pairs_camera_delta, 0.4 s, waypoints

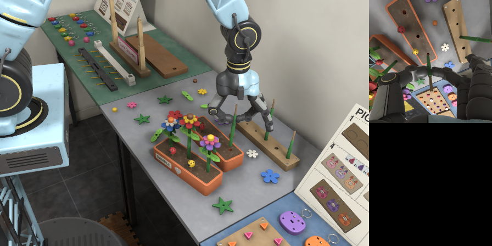R 146 -6 1023, 4 78 63, 100 -5 0, 3, tips 0 -16 157, 30 95 176, 0 10 159, -30 94 176. Camera 794, 2 -78 -63

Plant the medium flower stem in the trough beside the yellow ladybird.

position x=+0 y=+11 z=+9 rotation rx=+0.3 ry=+0.6 rz=-0.7 grip=-3 thumb thumb_x=+0 thumb_y=+4 thumb_z=-2 index index_x=+0 index_y=+0 index_z=+0 middle middle_x=+0 middle_y=-7 middle_z=-3 ring ring_x=+0 ring_y=+0 ring_z=+0
